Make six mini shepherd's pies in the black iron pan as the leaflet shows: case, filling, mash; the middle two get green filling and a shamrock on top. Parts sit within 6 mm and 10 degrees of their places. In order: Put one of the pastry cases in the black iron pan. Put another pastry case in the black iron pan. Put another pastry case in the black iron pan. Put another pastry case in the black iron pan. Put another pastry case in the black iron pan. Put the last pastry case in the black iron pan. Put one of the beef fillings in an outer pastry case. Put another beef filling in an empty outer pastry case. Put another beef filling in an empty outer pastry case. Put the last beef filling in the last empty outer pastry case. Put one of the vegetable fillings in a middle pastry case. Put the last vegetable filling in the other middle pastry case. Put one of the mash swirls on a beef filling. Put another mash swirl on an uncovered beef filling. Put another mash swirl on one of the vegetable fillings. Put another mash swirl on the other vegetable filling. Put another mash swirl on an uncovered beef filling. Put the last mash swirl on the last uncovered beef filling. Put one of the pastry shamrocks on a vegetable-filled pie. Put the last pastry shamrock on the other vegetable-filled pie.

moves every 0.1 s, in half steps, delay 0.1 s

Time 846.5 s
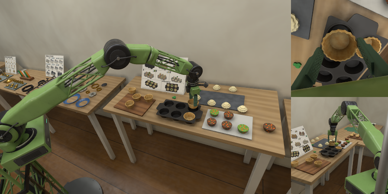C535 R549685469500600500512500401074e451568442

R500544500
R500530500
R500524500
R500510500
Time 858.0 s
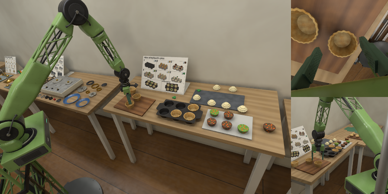C535 R433687507500600500512500401084e401515482

hold
R490516493500500500506
R483530487
R485534489
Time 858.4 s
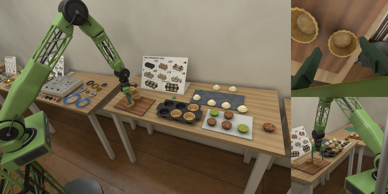C535 R431688506500600500512500401090e402517483

R494526495
R499514499
hold
hold
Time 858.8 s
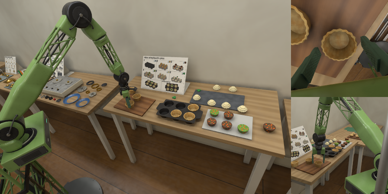C535 R430693505500600500512500401090e403519484

R501500501500500500477
hold
R500500500
hold
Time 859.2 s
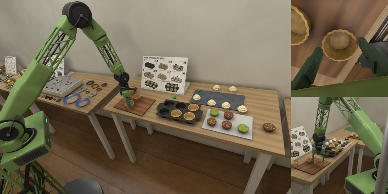C535 R430693505500600500512500401075e403519484

hold
hold
R500498500500500500490
R507482498
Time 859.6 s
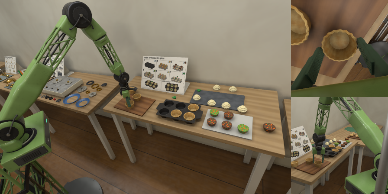C535 R430693505500600500512500401074e403519484

R521466495
R555464485
R587478477
R604488473
